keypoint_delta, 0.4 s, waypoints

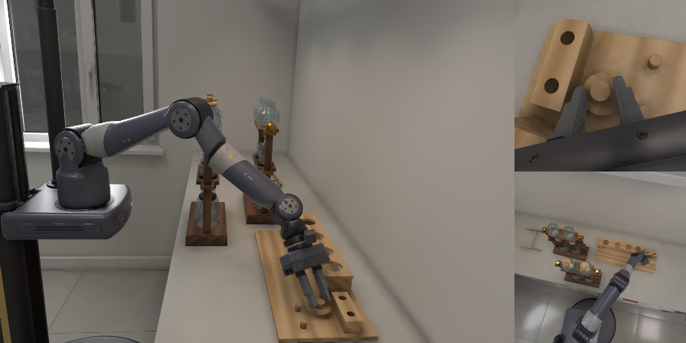R 174 534 798, 37 77 -52, -82 0 -57, 32. Base. Camera 1399, 2 28 96, 100 -5 0

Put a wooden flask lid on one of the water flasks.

R501501498486501490513501510 B500500500
